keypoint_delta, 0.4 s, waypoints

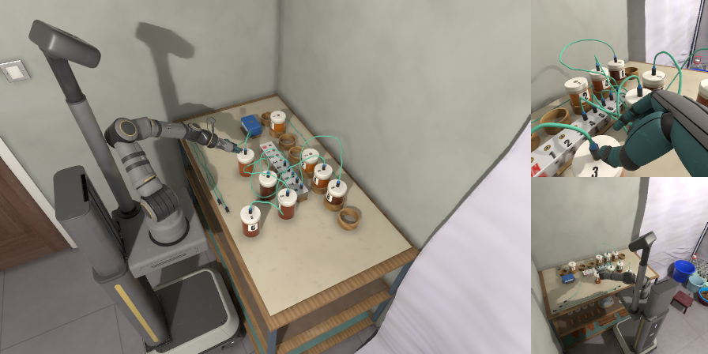R -117 994 1111, 52 64 57, 71 4 -70, 14, tips 13 20 104, 13 58 105, 5 36 62. Base. Camera 1187, 0 73 68, 100 0 0

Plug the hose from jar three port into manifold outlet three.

R535388522401544482421550497t500500500i500501500m500500499 B500500500
